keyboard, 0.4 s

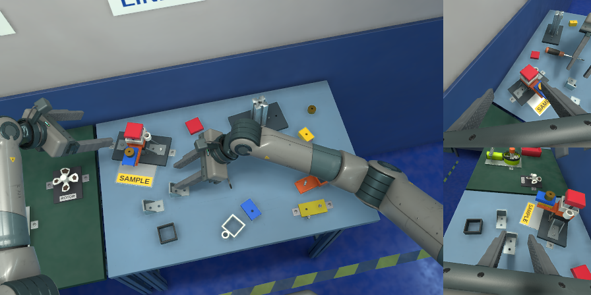R -143 1035 413, -68 73 -7, -10 0 100, 49. L -361 926 502, 44 77 47, 73 0 -68, 108. Base. Camera 1123, -3 90 43, 100 3 0

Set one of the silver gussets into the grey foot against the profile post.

R> a5 f11 s5
